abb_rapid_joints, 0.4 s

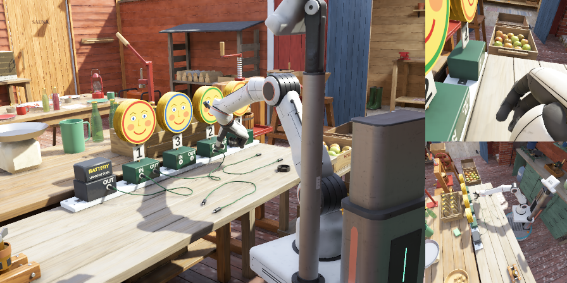R joints 1 28 84 -62 54 105, 812 -122 71, 46 7 -89, 13 -99 0, 20, tips 24 37 155, 24 96 156, 9 62 104, -14 57 91, -30 56 81. Torso joints 353. Base. Camera -825 866 609, 84 -47 -26, -50 -87 -3
MoveAbsJ [1.0,28.4,84.3,-62.5,53.6,104.8], vmax, fine, tool0;
g_MoveTo 20.3;
Set_thumb [23.9,37.2,154.6];
Set_index [24.3,95.7,156.4];
Set_middle [9.1,62.0,104.0];
Set_ring [-13.9,57.2,91.1];
Set_little [-30.5,56.4,80.8];
Set_torso [352.8];
Set_base [0.0,0.0,0.0];

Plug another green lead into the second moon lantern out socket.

MoveAbsJ [1.2,29.5,80.4,-67.7,69.9,109.6], vmax, fine, tool0;
Set_thumb [24.1,37.7,154.5];
Set_index [24.4,95.8,156.3];
Set_middle [9.1,61.7,105.4];
Set_ring [-13.9,57.2,94.1];
Set_little [-30.4,56.2,83.7];
Set_base [0.0,0.1,0.0];
